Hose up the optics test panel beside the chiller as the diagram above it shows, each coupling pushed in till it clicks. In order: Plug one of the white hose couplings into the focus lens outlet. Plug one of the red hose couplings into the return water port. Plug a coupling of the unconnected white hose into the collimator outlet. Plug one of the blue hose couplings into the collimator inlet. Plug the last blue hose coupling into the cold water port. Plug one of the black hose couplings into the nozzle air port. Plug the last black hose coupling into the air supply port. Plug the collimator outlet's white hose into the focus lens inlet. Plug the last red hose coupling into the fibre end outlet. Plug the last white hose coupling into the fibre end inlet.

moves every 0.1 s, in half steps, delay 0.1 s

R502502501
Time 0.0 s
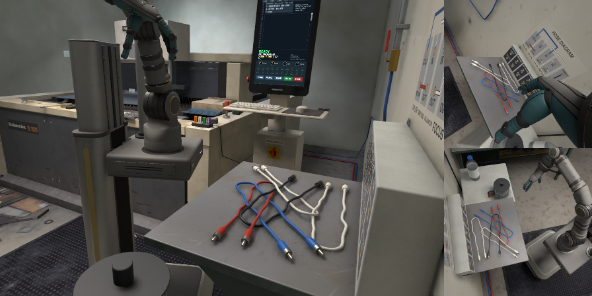C516 R468497408500600500600500491080t513490603i518589604m503590605e448476481

B500497495
B502489482
R503504499 B503478465
B504467448
B504459436
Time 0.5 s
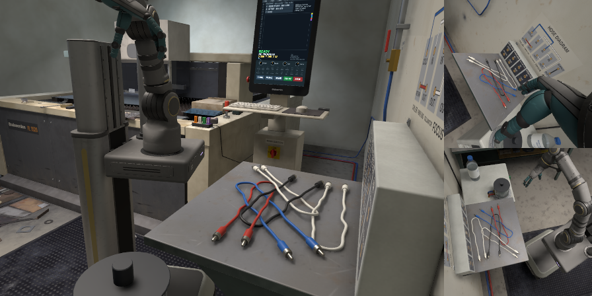C516 R462497401500600500599500485080t513490603i518589604m503590605e447476476

B505455429
B505455429
B504459434
B503465444
B503475459
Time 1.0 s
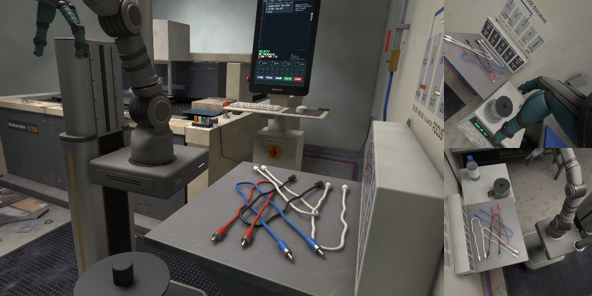C516 R436497376500600500593500463080t513490603i518589604m503590605e439476454

B502486477
hold
hold
hold
hold
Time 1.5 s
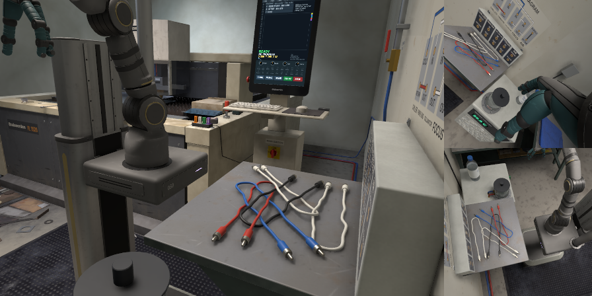C516 R429497372500600500590500457080t513490603i518589604m503590605e436476447

hold
Rm500499500
Ri498500500m500484499
Ri496500500m500463488
Ri496500500m501453468
Ri497500500m502464463
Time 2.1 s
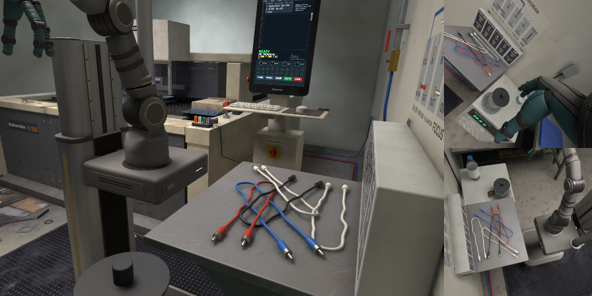C516 R429497372500600500590500457078t513490603i516589604m503572603e436476447

Rm501484473
hold
Rm500498494
Rm500499496
R514510508t500506501i500495501
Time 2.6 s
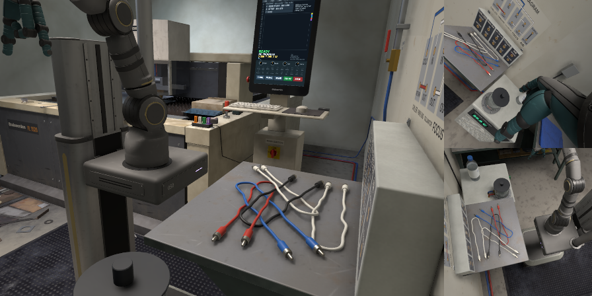C516 R429497372500600500590500457061t513489603i513589604m505537566e436476447

R533520520503498499500t500511501i500489501
R560534538505492498500t500512501i500488501
R583546555509486495500t500513500i500487500
R602556567514482493500t500512500i500487500
R612564574517478490500t500512500i500488500
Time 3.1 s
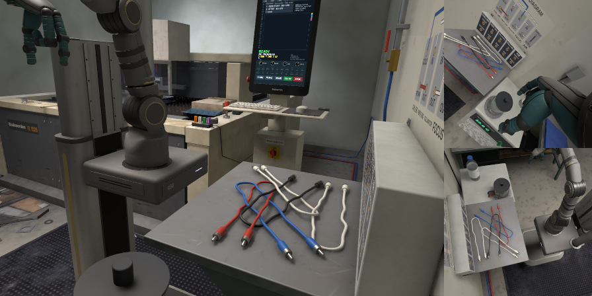C516 R436501377501600502592500460041t513502605i513575605m505536563e441473453

R619568577521476492500t500513500i500488500
R620570580522474490500t500511500i500488500
R622570580523474492500t500508500i500489500
R620572581523472492500t500509500i500495500
R620574580525472493500t500503500i500496500
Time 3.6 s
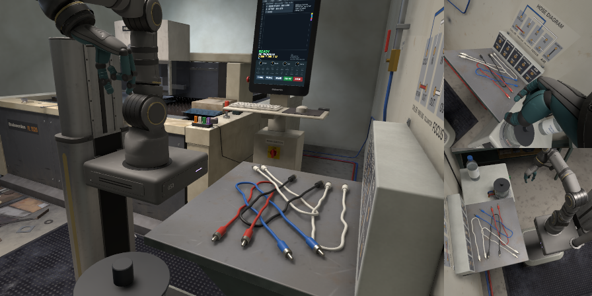C516 R460514393506599516597498476014t513519605i513557605m505536563e452472464

R620574580525472493500t500504500e527504529
R620574580524474495500t500501499e524504521
R620574580524474495500t500506498i500493498m500501498
R620576580523474497500t500502499i500498499m500501499
R620576580523472497500t500505499i500494498m500500499
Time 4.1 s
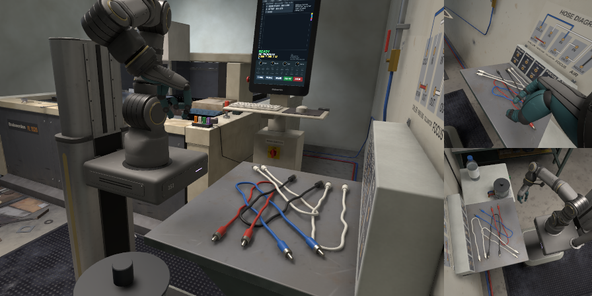C516 R484528410505594533600497494006t513525604i513552605m505536562e457472470

R618578581523472497500t500508498i501492498m501500497
R619580579523474497500t501510497i502491497
R619582579524474499500t501508498i501493498
R619582579523476501500t499493503i498509503m500500503
R614584579522476500500t499493503
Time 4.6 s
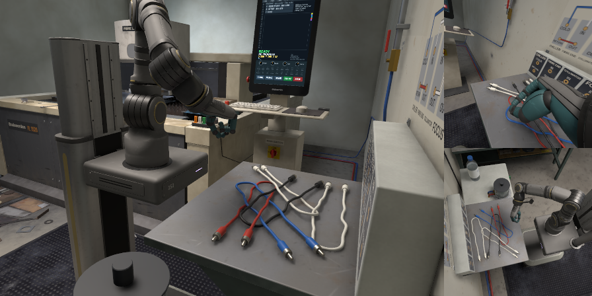C516 R510545429497586550599495515000t513534602i514543603m506537559e453472457

R610584578520478500500i499508502e498542356
R600584571517480501500
R589578562515484500500
R570574549511488500500
R549566538
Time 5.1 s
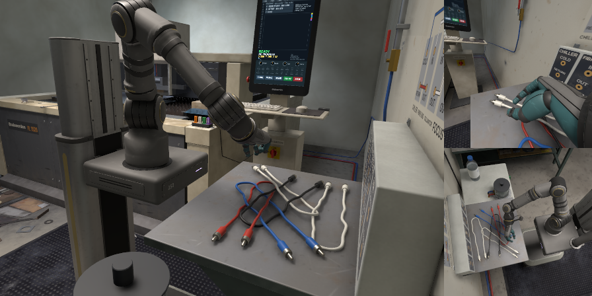C516 R529560444487579560596494529005t512527605i513552605m506537562e455480433

R529550523
R514530513
R505514504
R500506500500500500500
hold
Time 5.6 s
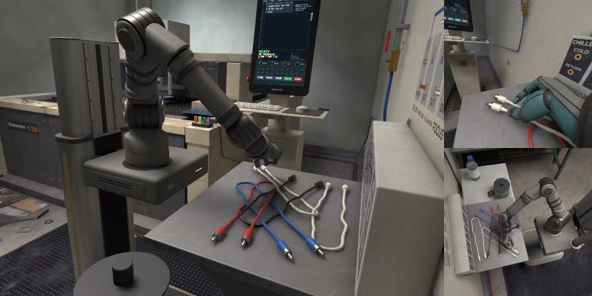C516 R535569450486578561595493531005t512527605i513552605m506537562e460487425

hold
R501508509500498500500
R498516519
R498526525500496500500
R498530525
R498532519
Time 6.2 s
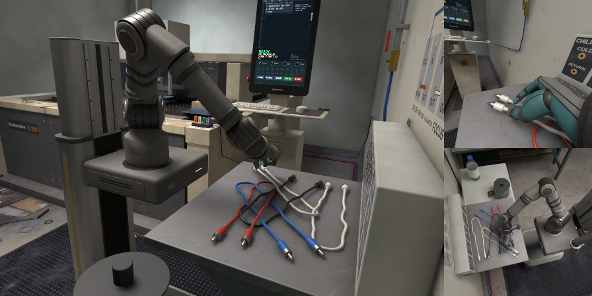C516 R535571452485577561594493532005t512527605i513552605m506537562e461488424

R499528513
R499524506
R500518504
hold
hold
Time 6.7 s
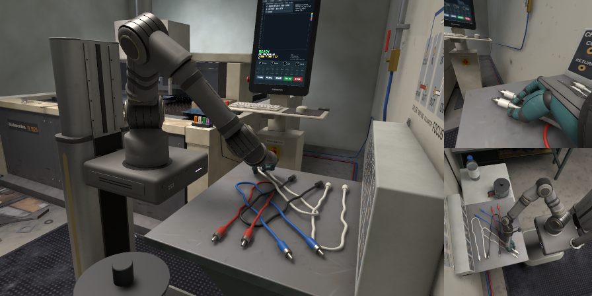C516 R535575455484577561594493533005t513527605i513552605m506537562e462490422

R500506500t499499500
Rt499503500i500497500
Rt498505500i500495500
Rt498505500
Rt498506500i501495500
Rt498502500i500497500
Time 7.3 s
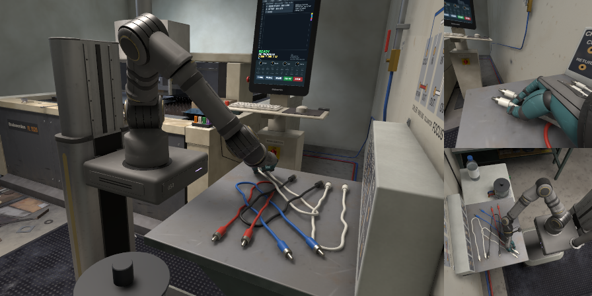C516 R534576455484577561594493533000t515530605i513549606m506537562e462490422

Rt498507498i501493498m500500499
Rt499514495i502486495m500500497
Rt500517494i503484494
Rm500500497
Rm500500497
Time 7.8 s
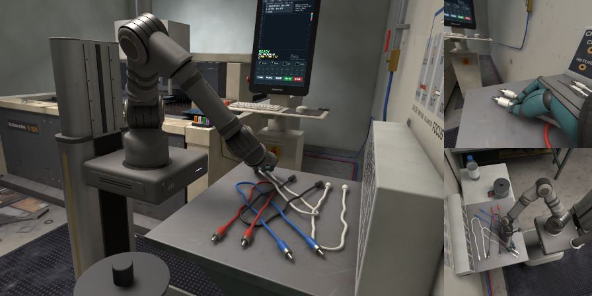C516 R534576455484577561594493533000t515532605i513547606m506537560e462490422

hold
Rm500500497
hold
hold
R502492501m500500498
R503478499
